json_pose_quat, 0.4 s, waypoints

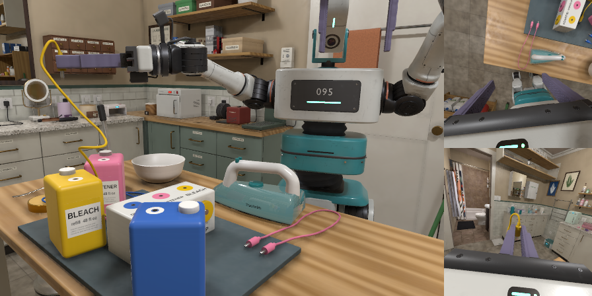R 702 -457 1253, 60 -80 -4, -80 -60 0, 15. L 366 72 1297, 0 0 -100, 0 -100 0, 128. Base. Camera 1211 70 1224, -91 -35 -21, -36 93 1
{"right": {"position": [0.702, -0.457, 1.253], "rotation": [0.307, 0.646, -0.323, 0.620], "gripper": 0.015}, "left": {"position": [0.366, 0.072, 1.297], "rotation": [0.001, 1.000, 0.001, 0.000], "gripper": 0.128}, "base": [0.000, 0.000, 0.000]}

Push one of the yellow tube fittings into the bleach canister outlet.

{"right": {"position": [0.702, -0.457, 1.252], "gripper": 0.000}}
